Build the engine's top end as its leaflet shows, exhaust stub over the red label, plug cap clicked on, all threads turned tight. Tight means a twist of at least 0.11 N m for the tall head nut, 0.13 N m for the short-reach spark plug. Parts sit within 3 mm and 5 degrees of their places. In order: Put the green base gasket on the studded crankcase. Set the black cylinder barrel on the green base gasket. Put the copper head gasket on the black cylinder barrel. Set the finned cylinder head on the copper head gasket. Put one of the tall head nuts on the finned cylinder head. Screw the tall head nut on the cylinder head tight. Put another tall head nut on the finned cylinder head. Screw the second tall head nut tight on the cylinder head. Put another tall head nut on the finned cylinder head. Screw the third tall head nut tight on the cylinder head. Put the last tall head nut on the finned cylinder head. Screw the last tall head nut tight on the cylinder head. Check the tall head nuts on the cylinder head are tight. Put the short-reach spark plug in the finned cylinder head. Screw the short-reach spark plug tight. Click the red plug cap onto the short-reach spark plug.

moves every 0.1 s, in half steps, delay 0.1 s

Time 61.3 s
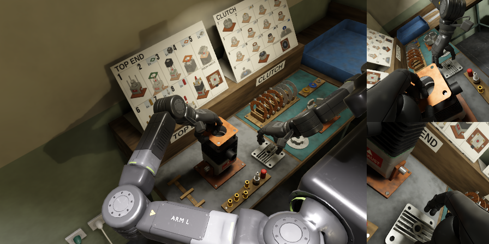C546 R559717418500600500435500576057t515510624i523582625m507583625r490540567l478539559e645654435 L503681402510599492423502437007t517469607i518439608m506455565r490458558l478459552e454641319

hold
L500498497
hold
hold
L501498498497500500500i500504498
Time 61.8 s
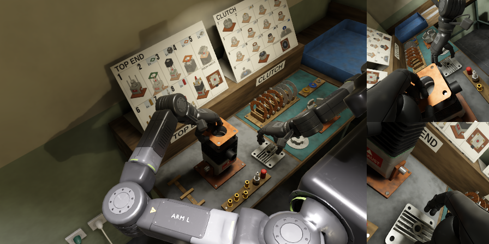C546 R559717418500600500435500576057t515510624i523582625m507583625r490540567l478539559e645654435 L503681402508599491423501437007t517469607i518439608m506455565r490458558l478459552e454640321

L501500498
L501502498497502500500
L502506497
L502510497
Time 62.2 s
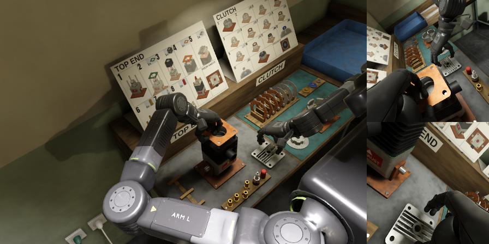C546 R559717418500600500435500576057t515510624i523582625m507583625r490540567l478539559e645654435 L503681403508599489423499437007t517469607i518439608m506455565r490458558l478459552e455640321

L500512497
L500510497
L500506497e498496496
hold
